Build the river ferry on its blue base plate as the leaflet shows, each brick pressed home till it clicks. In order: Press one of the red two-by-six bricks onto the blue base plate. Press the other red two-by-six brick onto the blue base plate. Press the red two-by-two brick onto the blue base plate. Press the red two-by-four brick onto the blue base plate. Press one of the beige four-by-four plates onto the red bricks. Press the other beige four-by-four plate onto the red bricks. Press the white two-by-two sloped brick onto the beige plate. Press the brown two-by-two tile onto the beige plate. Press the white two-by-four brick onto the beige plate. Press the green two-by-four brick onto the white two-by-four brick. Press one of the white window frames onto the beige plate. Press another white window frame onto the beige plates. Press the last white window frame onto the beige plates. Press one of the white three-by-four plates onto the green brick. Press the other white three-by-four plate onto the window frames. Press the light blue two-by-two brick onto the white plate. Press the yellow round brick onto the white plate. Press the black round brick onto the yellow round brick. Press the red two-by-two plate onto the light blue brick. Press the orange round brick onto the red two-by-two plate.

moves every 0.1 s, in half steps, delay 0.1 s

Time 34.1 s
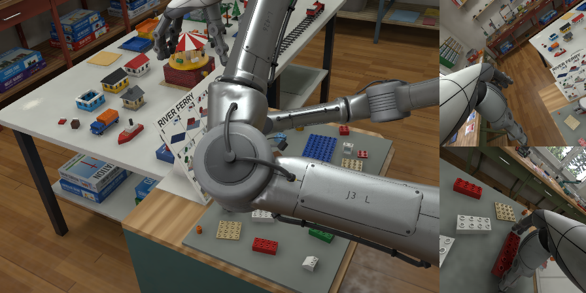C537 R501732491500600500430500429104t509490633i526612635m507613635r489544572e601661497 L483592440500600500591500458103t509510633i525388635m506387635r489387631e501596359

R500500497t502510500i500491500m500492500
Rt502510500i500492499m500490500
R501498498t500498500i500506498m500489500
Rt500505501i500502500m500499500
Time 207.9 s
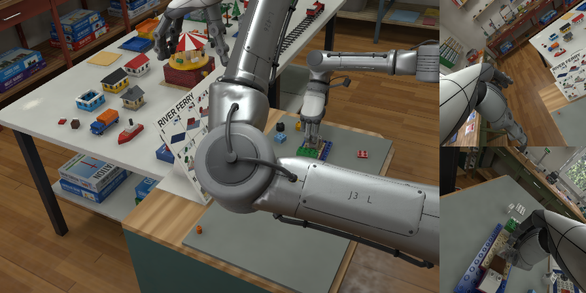C537 R562719542499600500459499409010t516537634i525563635m505562635r489546560e637645517 L483592440500600500591500458103t509510633i525388635m506387635r489387631e500596359

R504508498500500500500t498527489
Rt498527489
R502504497t498527489
R502496497t498527489
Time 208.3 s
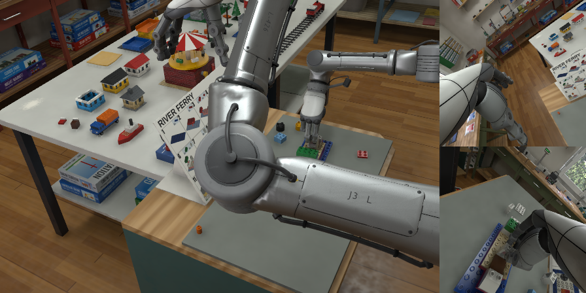C537 R563720542498600500459499409010t516537634i524563635m505562635r489546560e637645517 L483592440500600500591500458103t509510633i525388635m506387635r489387631e501596359

R502494497t498527489
R504494498t498527489
Rt498527489
R502498497t497527489
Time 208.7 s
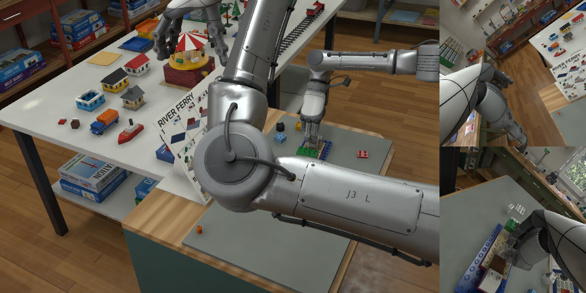C537 R563719543499600499459499409010t516536634i524563635m505562635r489546560e637645517 L483592440500600500591500458103t509510633i525388635m506387635r489387631e501596359

Rt497527489
R502500497t497527489
Rt497527489
R502500497t497527489
R502502497t497527489e489496501
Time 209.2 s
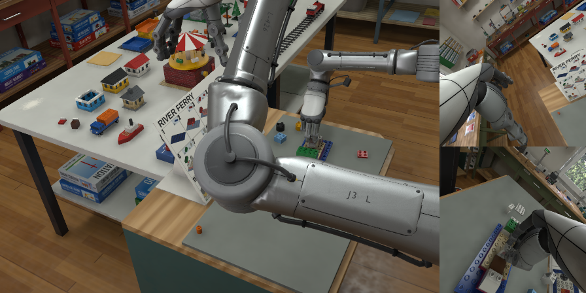C537 R563719542499600500459499409010t516536634i524563635m505562635r489546560e637645517 L483592440500600500591500458103t509510633i525388635m506387635r489387631e500596359

Rt496527489
Rt496527489
Rt496527489
Rt496527489
R502500497t496527489
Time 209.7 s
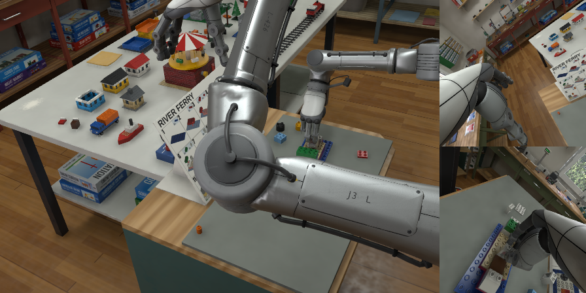C537 R563719542499600500459499409010t516536634i524563635m505562635r489546560e637644518 L483592440500600500591500458103t509510633i525388635m506387635r489387631e501596359

R502498497t496527489
Rt495527489
Rt495527489
R505498497t495526489
Rt495526489
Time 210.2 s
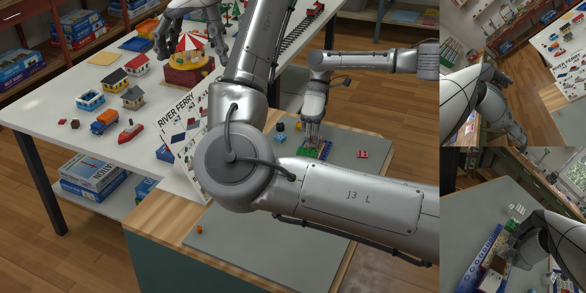C537 R563719542499600500459499409010t516536634i524563635m505562635r489546560e637644518 L483592440500600500591500458103t509510633i525388635m506387635r489387631e501596359

Rt495527489m501488494
R502500497t495527489
Rt495527489m500488494
Rt494527489m498489495
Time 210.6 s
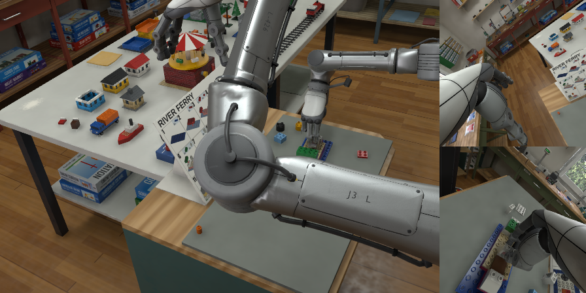C537 R563720542499600500459499409010t516536634i525562635m508562635r489546560e638644518 L483592440500600500591500458103t509510633i525388635m506387635r489387631e500596359

Rt494527489
Rt494527489
Rt494527489m500488494
R500498497t494527489
Rt494527489
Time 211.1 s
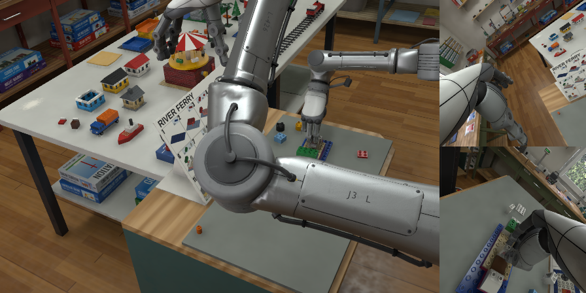C537 R563720542499600500459499409010t516536634i525562635m507562635r489546560e638644518 L483592440500600500591500458103t509510633i525388635m506387635r489387631e500596359

Rt494527489
R500500497t494527489
R500502497t494527489i499486495
R500504497t494527489
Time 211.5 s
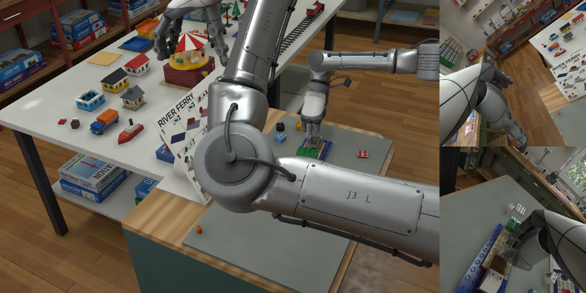C537 R563720542499600500459499409010t516536634i525562635m507562635r489546560e638644518 L483592440500600500591500458103t509510633i525388635m506387635r489387631e500596359

R501506498t494527489
R501506498t494527489i497487495
R502504497t494527489
Rt494527489
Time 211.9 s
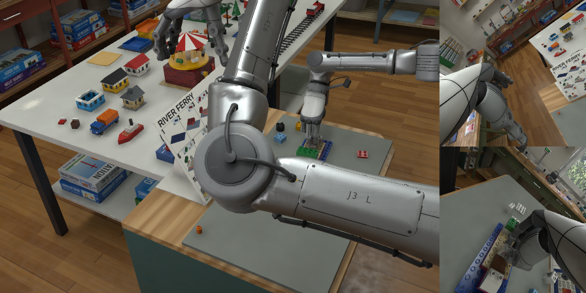C537 R563720543499600499459499409010t516536634i527562635m508562635r489546560e637645517 L483592440500600500591500458103t509510633i525388635m506387635r489387631e501596359

Rt494527489
Rt494527489
Rt497520493i498490496m499491496
R502502497t498507498i499497499m500497499
R501500496t500499500i500501500m500501500
R501498496
Ri500501500
Rt500499500i500501500m500501500
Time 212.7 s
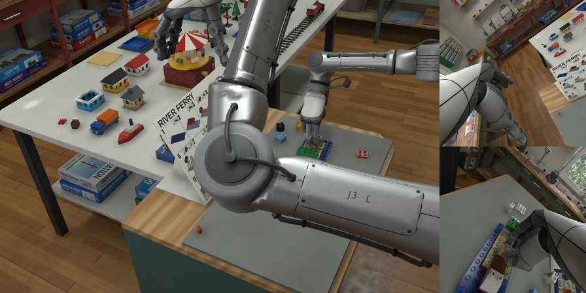C537 R563720542499600500459499409013t516534634i526564635m508564635r489546560e637645517 L483592440500600500591500458103t509510633i525388635m506387635r489387631e501596359

R501496496t500497500i500503500m500503500
R501490496t499494500i500507500m500507500r500499503
R501484496r500498506
R500478497t500498500i499504500m499504500r500498508
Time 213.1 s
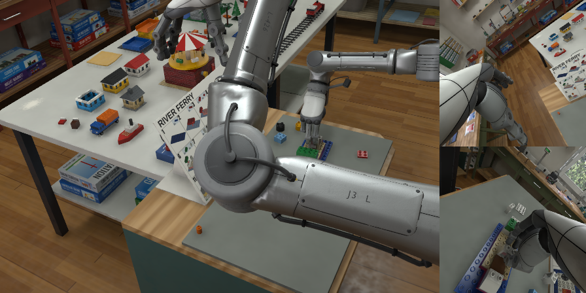C537 R563720542499600500459499409022t515530634i526569635m508569635r489546562e637645518 L483592440500600500591500458103t509510633i525388635m506387635r489387631e500596359

R501476498t500501500r500498507
R502478497r500499505
R501482496
R501488496r500500502
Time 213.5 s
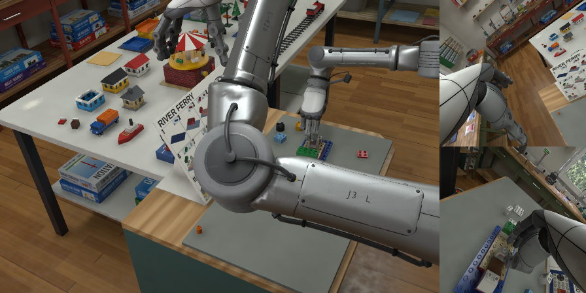C537 R563716542499600500459499409025t515530634i525571635m507571635r489543570e639643518 L483592440500600500591500458103t509510633i525388635m506387635r489387631e500596359

hold
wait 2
R503492502t500502500i500496500m500497500
R507488508500502500500t501504500i500495500m500496500
R510488510i500495500m500495500
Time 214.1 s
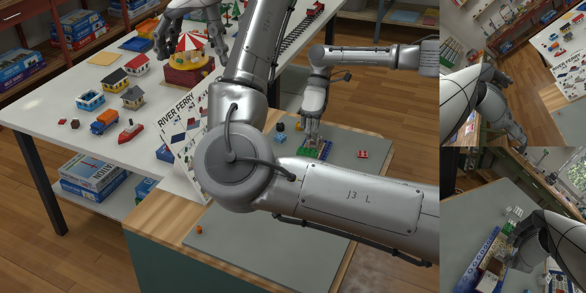C537 R563715543499600500459499409024t515531634i525571635m507571635r489543571e639642519 L483592440500600500591500458103t509510633i525388635m506387635r489387631e500596359

R510492510501502498500t501503500i500496500m500495500
R508496509t500503500m500497500
R505500507t500501500i500499500m500501500
R502502501t500504499i500497499m500498499r500500499
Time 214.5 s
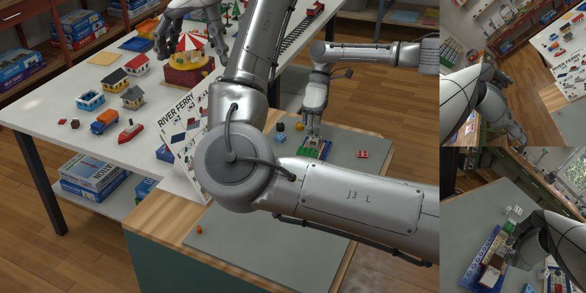C537 R564713545499600500458500409014t516535634i525565636m507565635r489543571e639641519 L483592440500600500591500458103t509510633i525388635m506387635r489387631e500596359

R501502498t500499500i500499500m500499500r500501500
Rt499500500i500499500m500499500r500501500
Rt500505499i499498499m500498499r500500499
Rt501511497i499495498m500496498r500500497
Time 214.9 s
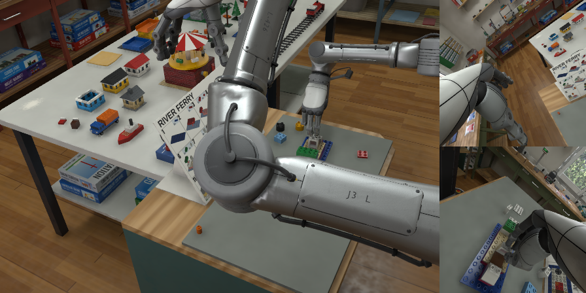C537 R564714546499600500458500409011t516536634i526563635m507564635r489544571e638642519 L483592440500600500591500458103t509510633i525388635m506387635r489387631e500596359

Rt501511497m500496498
R501498496t500506498r500500497
R501504496t498492503i501505502m500503502r500500503
R502508497
